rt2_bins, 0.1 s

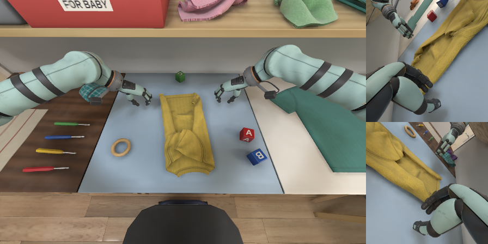R 571 -169 77, 6 0 -100, 20 98 1, 25, tips 13 20 104, 18 58 105, 3 58 105. L 558 165 73, 11 0 -99, -18 98 -2, 24, tips 13 -21 105, 17 -58 106, 4 -58 106. Base. Head 0 40. Camera 230 0 448, 54 0 -84, 0 -100 0

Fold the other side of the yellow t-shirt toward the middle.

0 131 138 127 128 128 128 177 128 128 128 128 128 128 128 128 128 130 127 128 128 130 130 179 128 128 128 128 128 128 128 128 128 128 128 128 128 128
